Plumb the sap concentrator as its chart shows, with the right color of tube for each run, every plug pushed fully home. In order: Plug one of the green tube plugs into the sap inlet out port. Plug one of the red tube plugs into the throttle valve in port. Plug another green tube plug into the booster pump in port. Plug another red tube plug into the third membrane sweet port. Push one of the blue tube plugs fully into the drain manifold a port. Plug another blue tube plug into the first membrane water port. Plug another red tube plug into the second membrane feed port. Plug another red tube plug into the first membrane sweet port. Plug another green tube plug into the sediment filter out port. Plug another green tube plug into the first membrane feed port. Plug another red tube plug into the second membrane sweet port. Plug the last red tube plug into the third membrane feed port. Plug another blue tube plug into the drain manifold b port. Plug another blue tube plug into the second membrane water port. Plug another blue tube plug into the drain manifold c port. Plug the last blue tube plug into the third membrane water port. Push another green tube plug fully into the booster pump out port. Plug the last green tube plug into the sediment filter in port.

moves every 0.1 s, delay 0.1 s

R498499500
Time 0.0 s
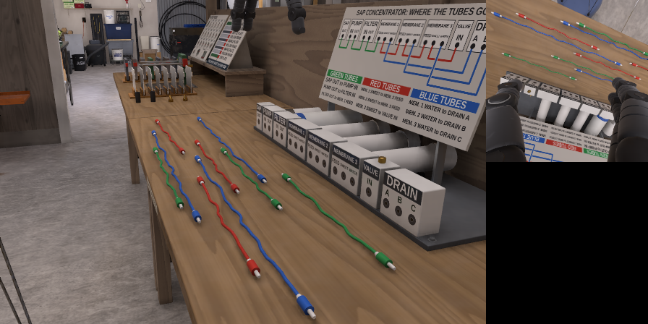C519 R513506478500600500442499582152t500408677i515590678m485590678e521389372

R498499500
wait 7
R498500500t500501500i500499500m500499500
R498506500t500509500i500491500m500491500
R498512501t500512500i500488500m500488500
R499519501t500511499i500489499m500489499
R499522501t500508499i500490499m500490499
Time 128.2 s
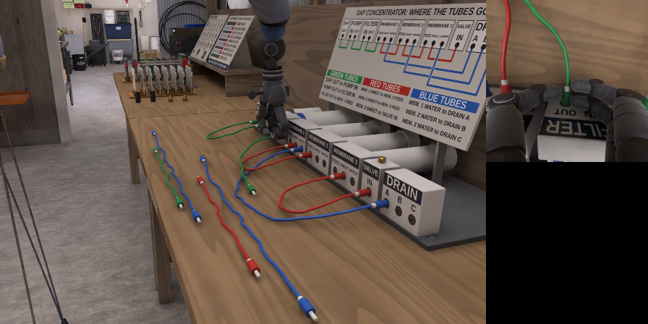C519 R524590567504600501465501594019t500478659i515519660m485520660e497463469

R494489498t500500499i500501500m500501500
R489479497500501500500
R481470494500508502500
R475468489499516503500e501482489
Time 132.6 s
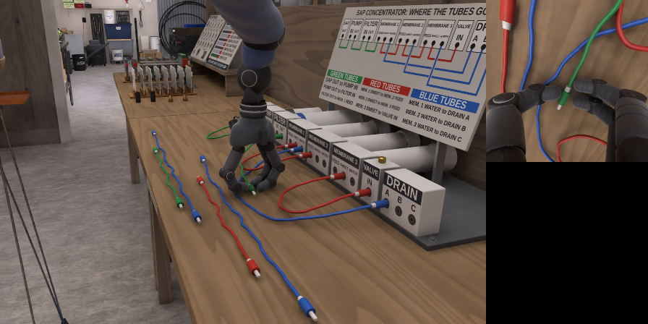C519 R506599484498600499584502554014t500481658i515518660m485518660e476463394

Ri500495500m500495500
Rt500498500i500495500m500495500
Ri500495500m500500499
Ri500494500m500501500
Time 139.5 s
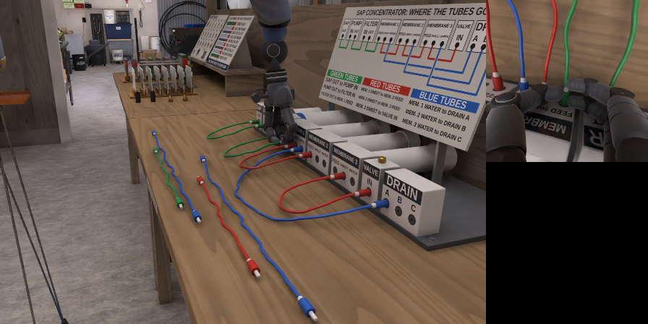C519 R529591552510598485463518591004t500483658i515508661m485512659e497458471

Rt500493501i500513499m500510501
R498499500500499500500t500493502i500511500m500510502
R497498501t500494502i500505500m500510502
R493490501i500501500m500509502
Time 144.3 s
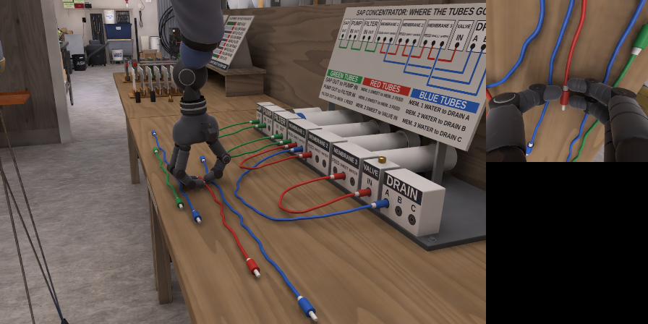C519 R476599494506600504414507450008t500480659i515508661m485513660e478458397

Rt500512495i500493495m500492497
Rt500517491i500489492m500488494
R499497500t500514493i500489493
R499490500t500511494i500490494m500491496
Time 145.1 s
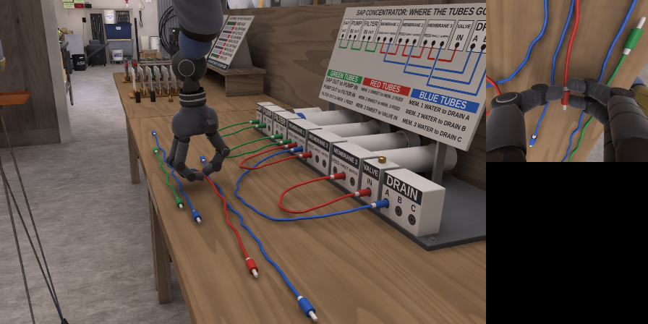C519 R476592494506600504414507450004t500484659i515508661m485512660e477455395

hold
Rt500515492i500487493m500488494
hold
R500498501499501500500t500516491i500486492m500487493
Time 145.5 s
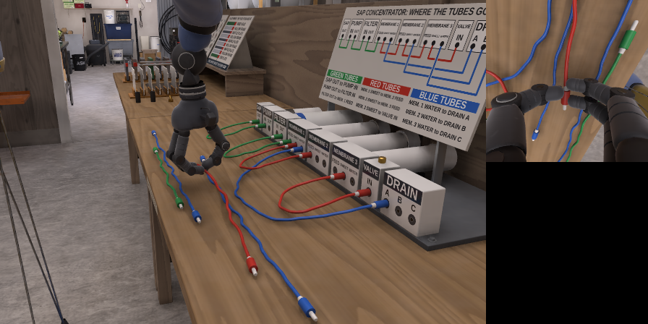C519 R476590494506600504414507450004t500484659i515508661m485512660e477455395

R506493502499504501500
R513488505499509502500t500517490i500485491m500485492
R523483507498516503500
R532480509498522504500
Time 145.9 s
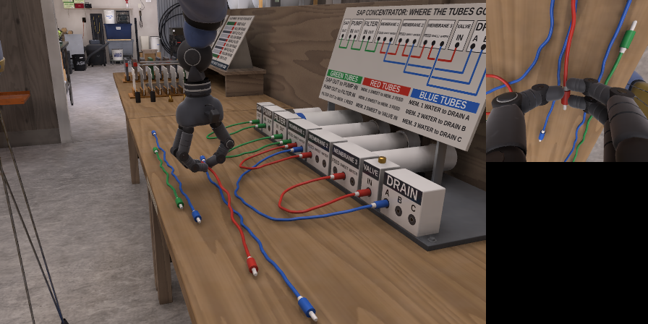C519 R480587495504600502409504459004t500484659i515508661m485512661e478453397

R536482510499527503500e506491511
R536488510499530502500t500518488i500484490e507494512
R535493510499532501500e508498515
R534497510499533500500e508501514
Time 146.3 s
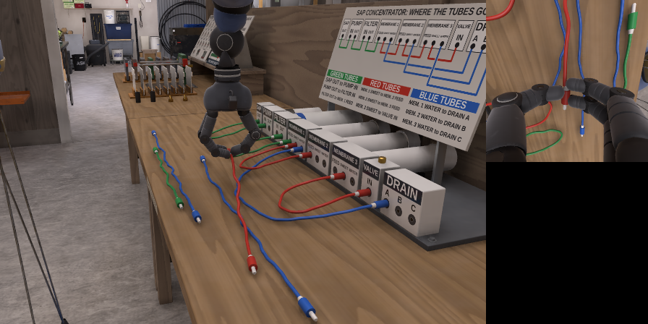C519 R496581499499600500400499501003t500484659i515508661m485512661e482450403

R533498510500533499500e506503513
R533499509500533499500e506503511
R534498509501532501500e506504510
R535499510503531503500e505505509
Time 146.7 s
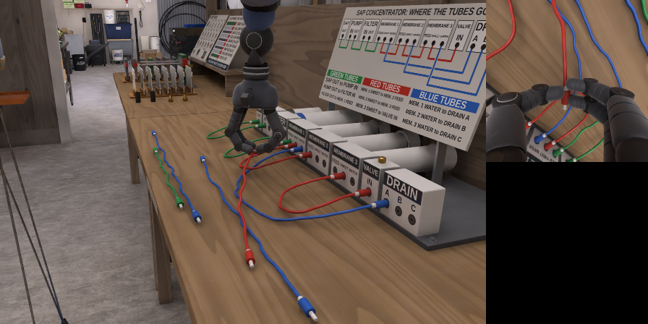C519 R512581503498600500413498550003t500484659i515508661m485512661e484451409

R536502510506531504500e503507504
R535504509509530505500e500513497
R531510508511526505500e498517494
R526519506512522505500e497520493
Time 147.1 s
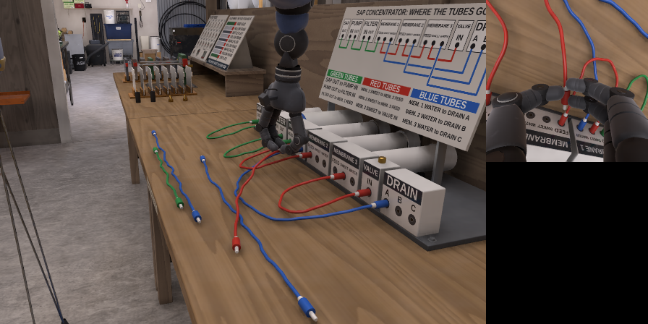C519 R528583508493599512445486583003t500484659i515508661m485512661e485455410

R518519505510516503500
R510514502507510501500
R503506501504505500500
hold
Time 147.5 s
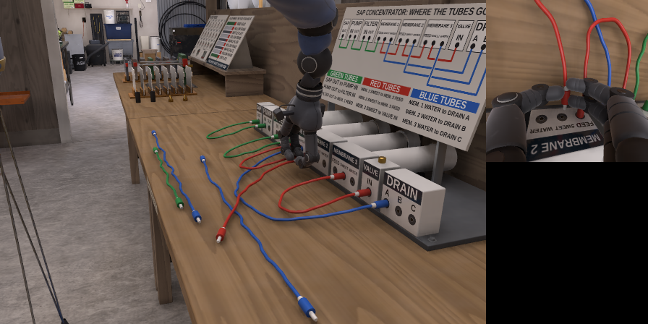C519 R536591510491596526466473590003t500484659i515508661m485512661e484461408

hold
hold
R504498502498500499500
R509497504496501500500
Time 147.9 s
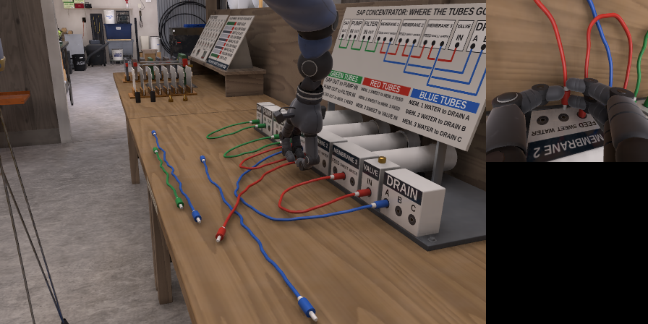C519 R536591510492596526466473590003t500484659i515508661m485512661e484461408

R508497505
R506498503
R506498502
R506497503
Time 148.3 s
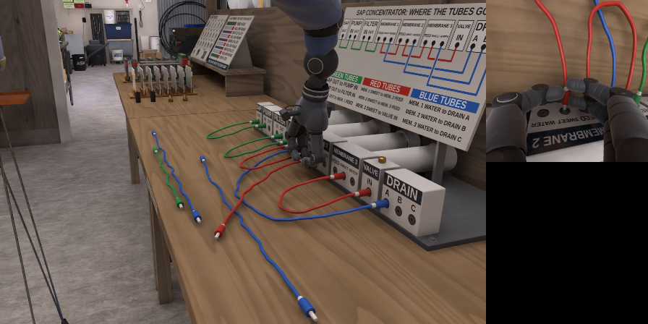C519 R540591511492597523467475591003t500484659i515508661m485512661e486460412

R508498503500499499500
R509498504
R510498504500499499500
R512498505500499498500
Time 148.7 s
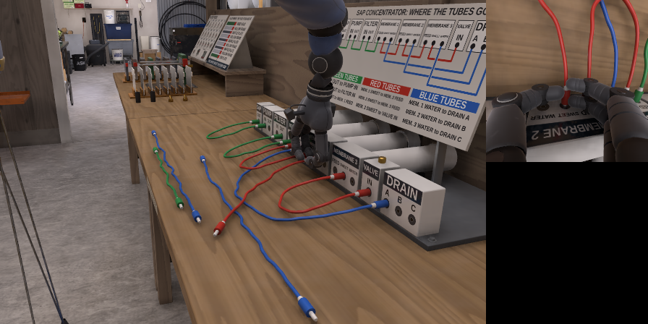C519 R542590512492597523465476591003t500484659i515508661m485512661e487461415

R509498504
hold
R506498503500500500500
R503498502
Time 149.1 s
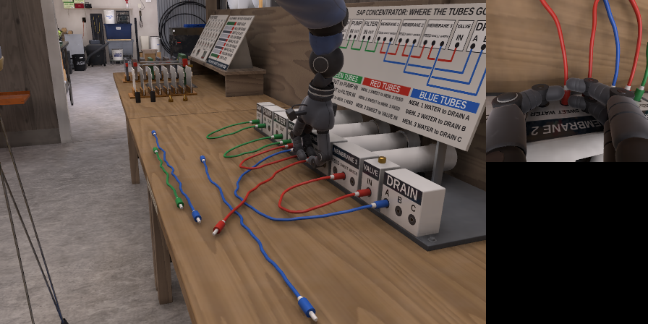C519 R543590512493597523464476590004t500484659i515508661m485512661e487461415

R500498501
R498499500
R498499500
hold
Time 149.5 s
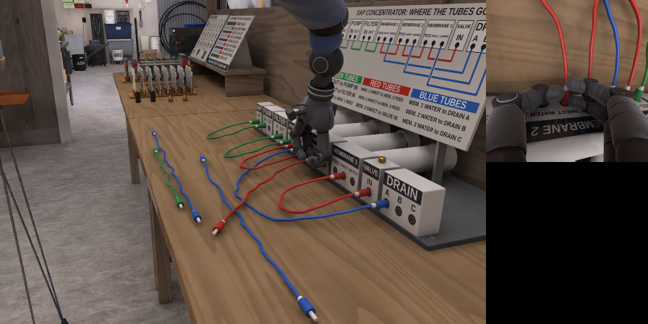C519 R543590512493597523464476590003t500484659i515508661m485512661e487461414

hold
hold
Rt500518489
R498499501500501500500t500514491i500489492m500489493
Rt500504496i500501496m500499497
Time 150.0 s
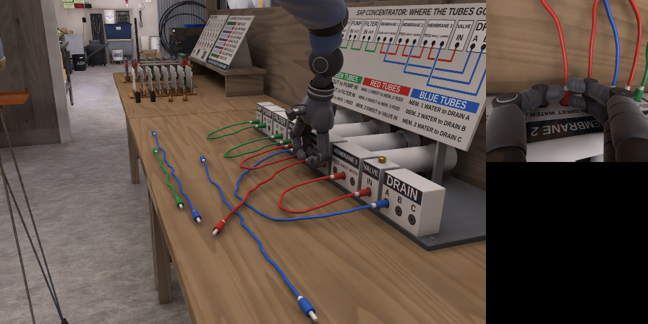C519 R543590512493597523464476590003t500484659i515508661m485512661e486461414

Rt500495499i500511498m500508499
Rt500493500i500513499m500509500
R498496500500501500500t500492501i500512501m500509501
R495487497499501500500t500496501i500506501m500507501
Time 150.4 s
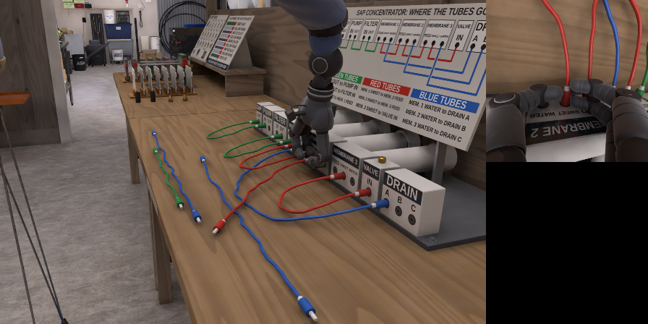C519 R543591512493597523465476591017t500479658i515518660m485519660e486461414

R490478494497501499500t500499500m500502500e499489495
R481472494492507498500m500499500
R474470494487515498500
R470473487485522498500
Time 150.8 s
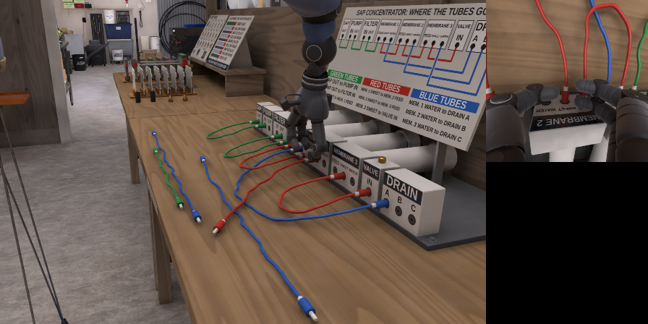C519 R537581510497599516473484595023t500477658i515522660m485522660e485455411

R469478478486526499500
R471488467491528501500e493495484
R474495459496530501500
R474499455499530501500
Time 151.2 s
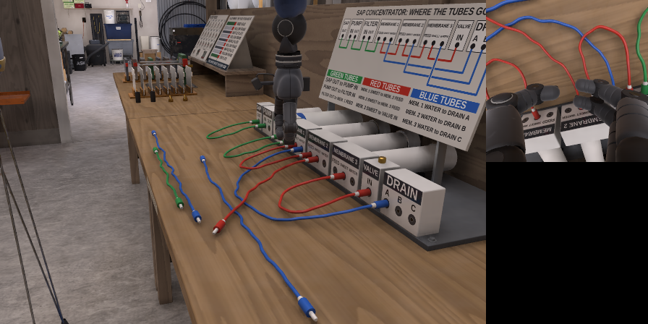C519 R525574498501600501512499599023t500477658i515522660m485522660e481452402

R474500455500530501500
R475499457500530501500
R475501457500529501500
R474503457500529501500
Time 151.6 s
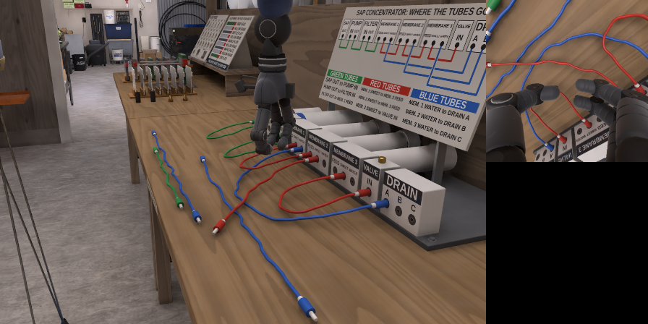C519 R514575478501600500556499583023t500477658i515522660m485522660e469455383

R475504457500529500500
R476506457500529500500
R475507457500530501500
R475508457500529501500
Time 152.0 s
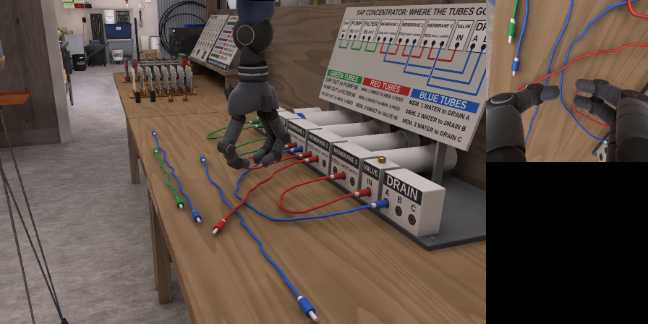C519 R504577458501600500587499550023t500477658i515522660m485522660e454456366

R475509457500529500500
R476508459500528500500
R478507462500526500500
R483505471500519500500e474501483
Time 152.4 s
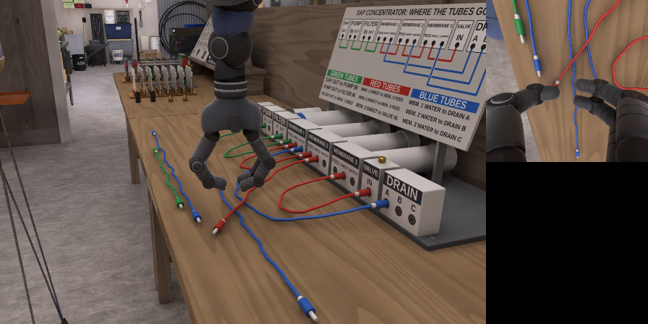C519 R494582439501600500600499508023t500477658i515522660m485522660e438456353

R489503482500512500500e483502489
R495501492500506500500e492502496
Re498500500
hold
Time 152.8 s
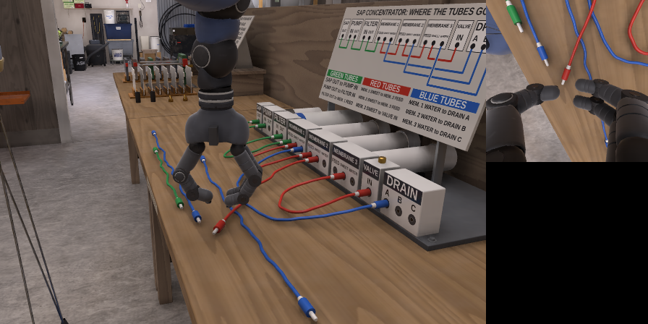C519 R490584432501600500600499492023t500477658i515522660m485522660e433456350

hold
R499508505500498500500
R500518511500497500500
R501526514499496499500
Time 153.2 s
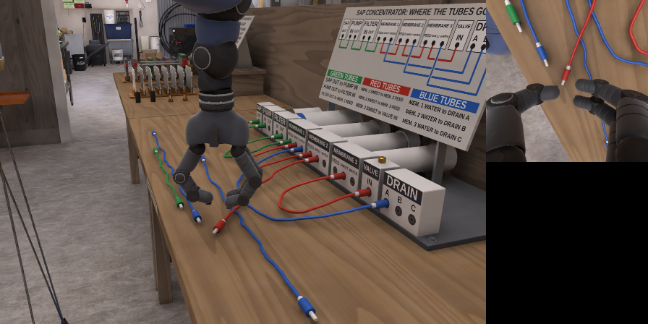C519 R490586434501600500600499493023t500477658i515522660m485522660e437457352

R501529514500496499500
R500523508
R499514502
R497505500
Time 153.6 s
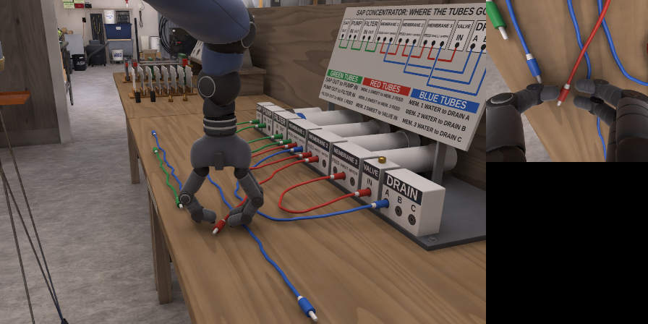C519 R491598438501600500600499497023t500477658i515522660m485522660e443458357

R498500500
Ri500499500
hold
hold
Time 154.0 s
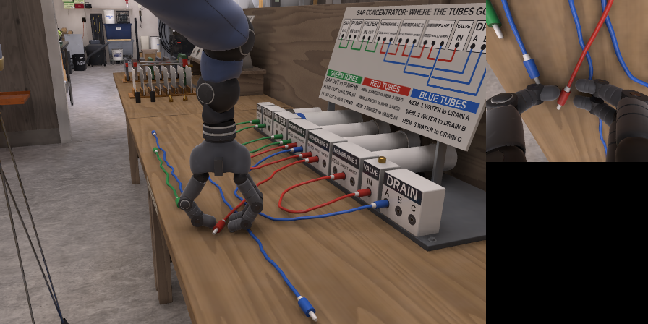C519 R491599438501600500600499497023t500477658i515522660m485522660e443458357

Ri500499500
hold
Rt500502500i500497500m500497500
Rt500505500i500495500m500495500
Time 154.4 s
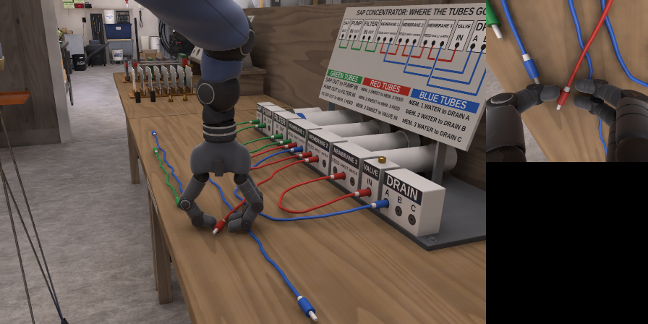C519 R491599438501600500600499497022t500477658i515521660m485521660e443458357

Ri500495500m500495500
Rt500504500i500495500m500495500
Rt500503500i500495500m500495500
Rt500499500i500495500m500495500
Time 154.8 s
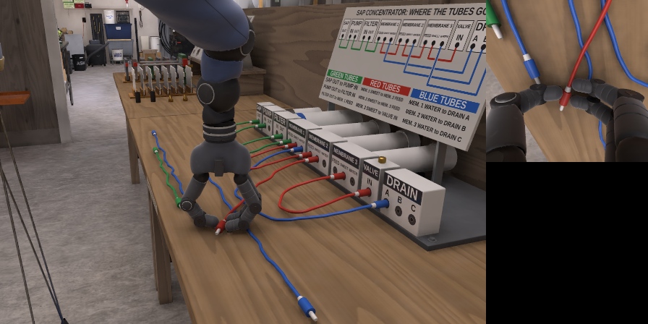C519 R491599438501600500600499497011t500482659i515516661m485515660e443458357

Rt500498500i500494500m500495500
Ri500494500m500500499
Ri500494499
Ri500493499m500502500
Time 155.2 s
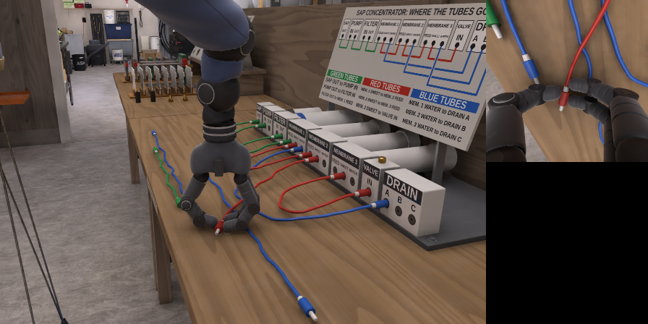C519 R491599438501600500600499497010t500480659i515511661m485513660e443458357

Ri500493499
Ri500493499
Rt500507497i500495496m500496498
Rt500514493i500491493m500491495
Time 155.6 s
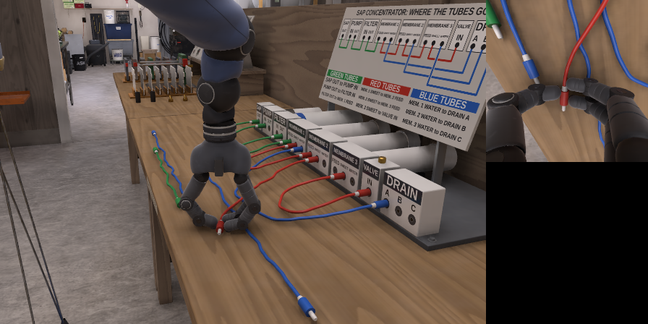C519 R491599438501600500600499497008t500480659i515507662m485513660e443458357

R498498500t500519490i500486490m500487493
R498491500m500487493
R499482500
R499479501t500516490i500485491
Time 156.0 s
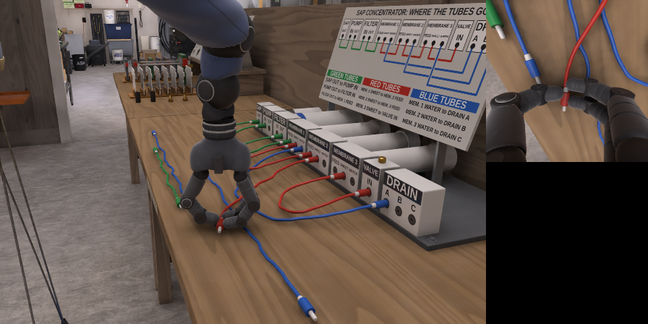C519 R491596438501600500600499497004t500483658i515508661m485512659e441458356

R499480501
R498487500
hold
hold
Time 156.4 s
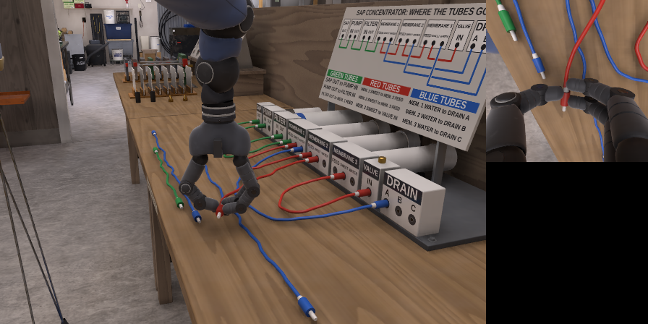C519 R491590438501600500600499497004t500483658i515508661m485512659e440457355

hold
hold
hold
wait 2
R504493506500495500500
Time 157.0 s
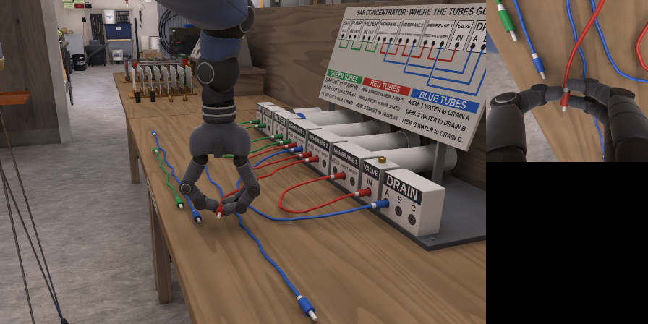C519 R491591438501600500600499497004t500483658i515508661m485512659e440457355

R510487512499490500500
R517482520499484501500
R523480526500478501500
R526483529500473501500
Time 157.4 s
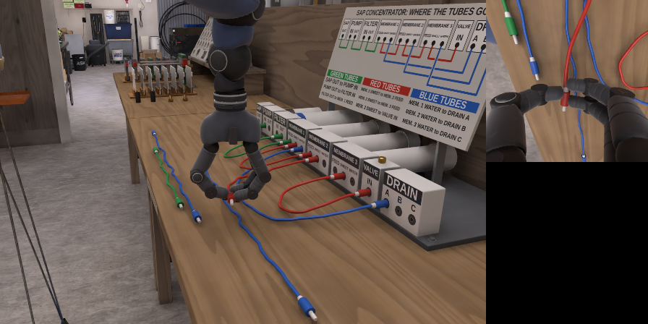C519 R499584446500600500598500521004t500483658i515508661m485512659e447457360

R526488529499470500500
R525494528499469500500e530495527
R524497527500469500500e528494528
R525497528500467500500e526497528
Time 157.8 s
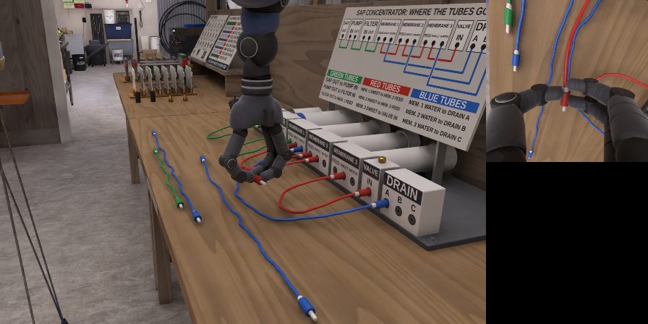C519 R511581459499600500577501563004t500483658i515508661m485512659e460456372

R524499528500467500500e525500529
R524498528500468500500e525497530
R524498527499468500500
R526498528497469500500
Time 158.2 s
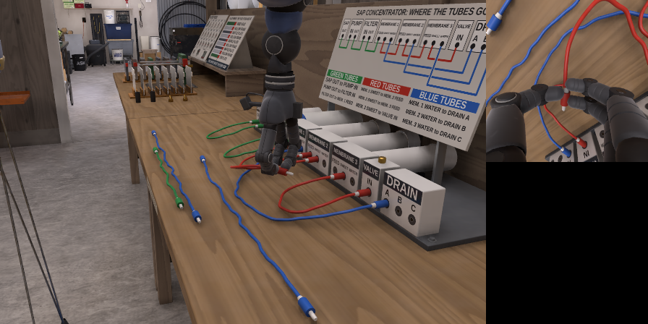C519 R522581471499600499537502593003t500484658i515506660m485512659e471455386

R525500528494469501500
R525502529491470501500
R525504527488471500500e533496562
R524511523486473499500
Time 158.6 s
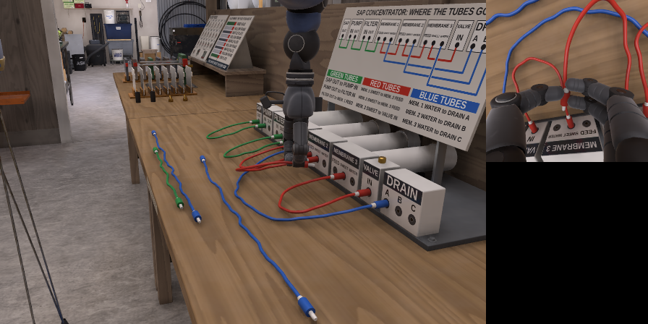C519 R534583483500599486491514599003t500484658i515506660m485512659e485454409

R522517518486477497500
R515518510489483496500
R508514505493490497500
R502507500496496498500
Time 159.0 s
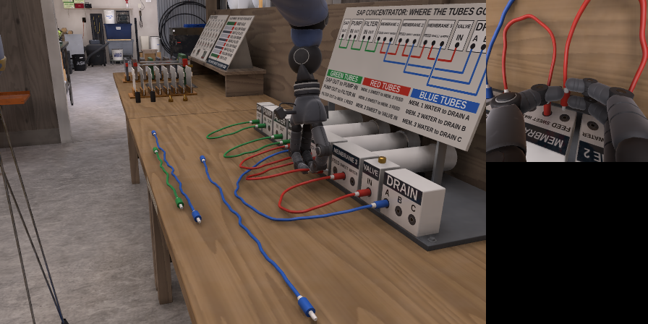C519 R542591488508595471466530589003t500484658i515507660m485512659e492456428

R499501500
hold
R499498501500500499500
hold
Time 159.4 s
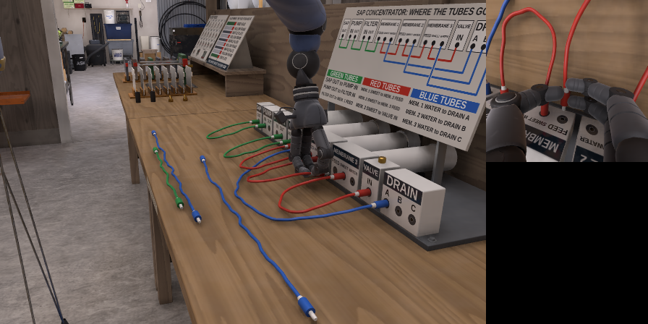C519 R542592488509595470466531589003t500484658i515507661m485512659e492456430

hold
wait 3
R499498500
R503497501503498497500
R507495502506497496500
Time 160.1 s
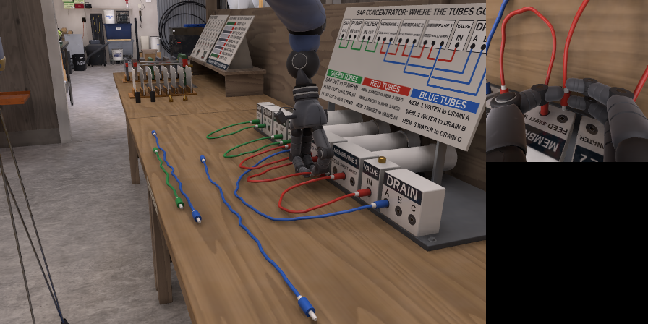C519 R543592488510595471466531589003t500484658i515507661m485512659e491456428

R507496502504498497500
R506497502
R505499504
R506498503
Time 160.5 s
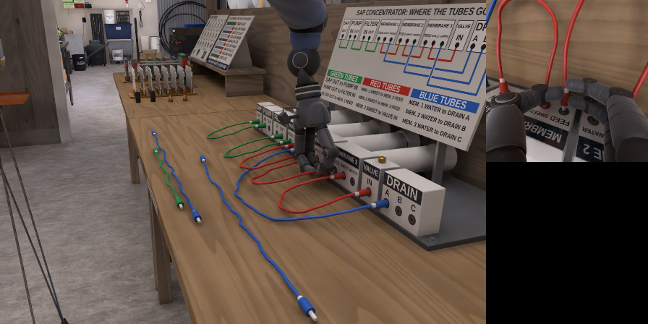C519 R546591489514596476464528589003t500484658i515506660m485512659e491456426

R507498502
R509498503e502499507
R509498503
R510496504
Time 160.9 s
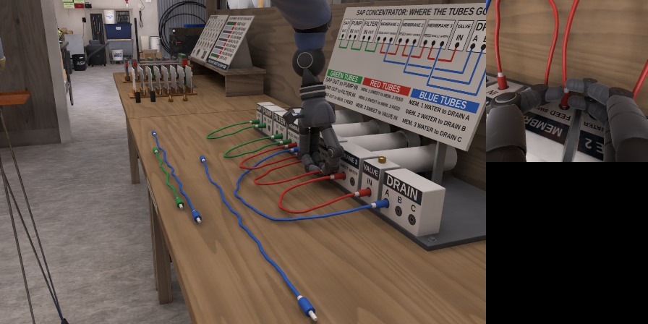C519 R549591490514596476464528589003t500484658i515506661m485512659e492455428

R509497504
R507497503
R504497502
R501498501
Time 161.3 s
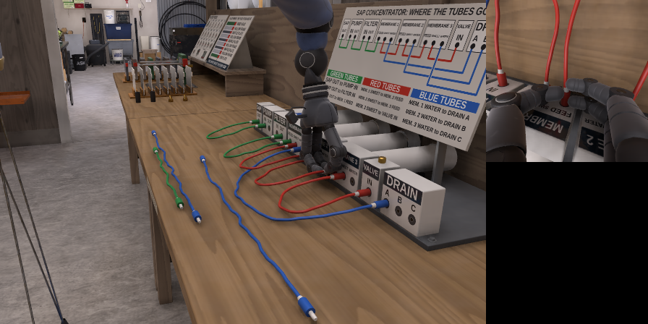C519 R550591490515596475464528589003t500484658i515507661m485512659e492456429

R499498500
R496498499
hold
hold
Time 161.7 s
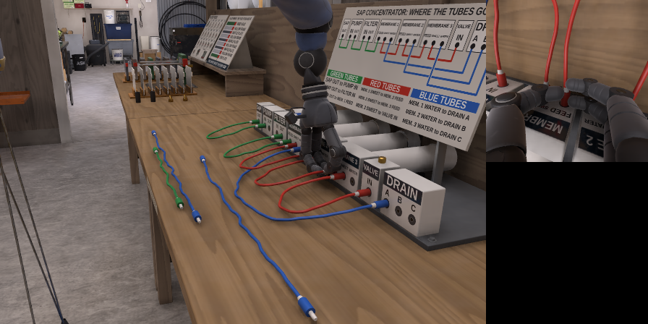C519 R550591490515596476465528589003t500484658i515507661m485512659e492455428

Rt500516491m500486493
Rt500511494i500492494m500492496
Rt500501499i500505498m500502499
R497498500500501500500t500494501i500512499m500508501
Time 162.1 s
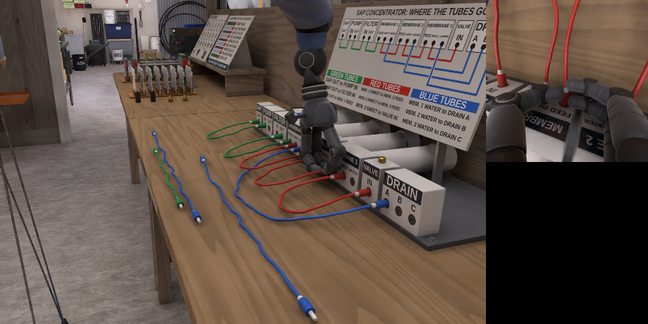C519 R550591490515596476465528589005t500484658i515509661m485513659e492455428

Rt500493501i500513499m500509501
R496497500t500493501i500511500m500508501
R493489501501500500500t500497500i500505500m500504500
R489480501502501501500m500501500
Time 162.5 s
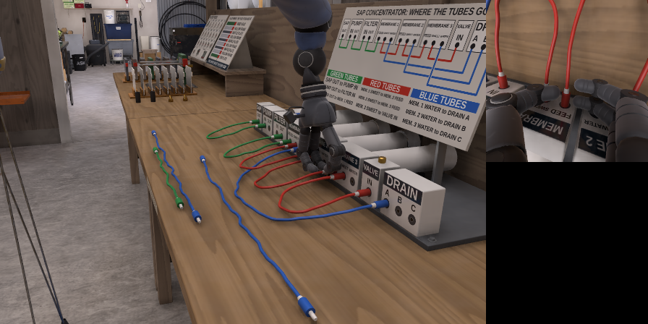C519 R548589490514596476465527590023t500476659i515522660m485522660e491455426

R484474496507506504500
R480473489512512507500
R478473478516517507500
R479476467516520506500
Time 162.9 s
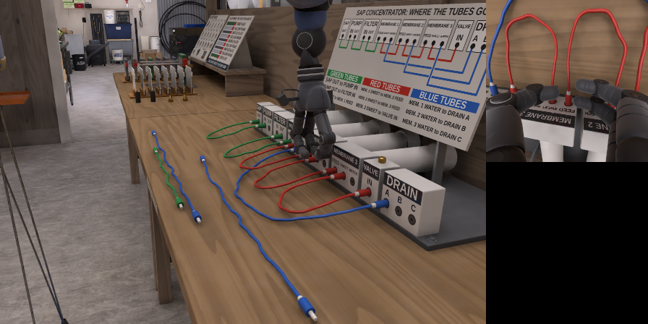C519 R540578486505599490479510597023t500476658i515522660m485522660e484452408

R483485454511520504500
R488493446505519503500e471500452
R491498443501519502500e474500460
R493498443500518500500e472502461
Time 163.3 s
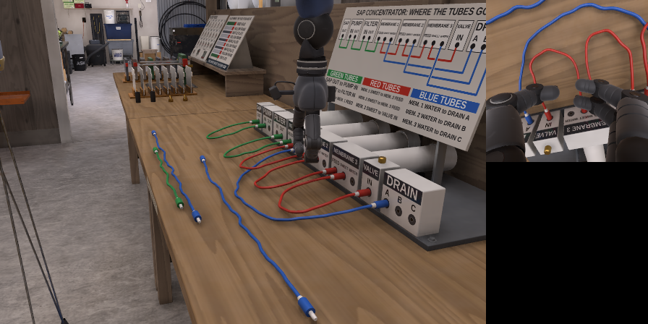C519 R535574464500600500508500600023t500476658i515522660m485522660e470452385

R492500441500518500500
R491500440500518500500
R491501441500517500500
R492502442500517500500
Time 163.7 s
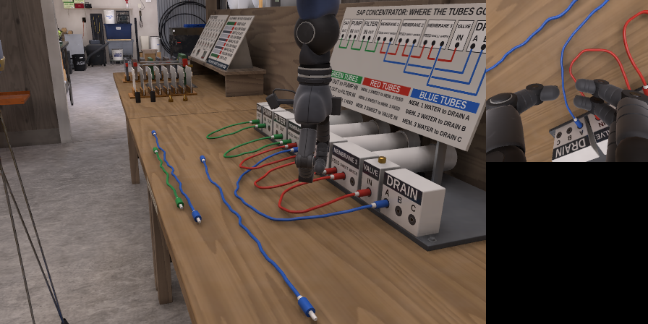C519 R532575437500600501535499594023t500476658i515522660m485522660e455454368

R493503442499518500500
R493503443499518500500
R492504443500517500500
R491506442500517500500
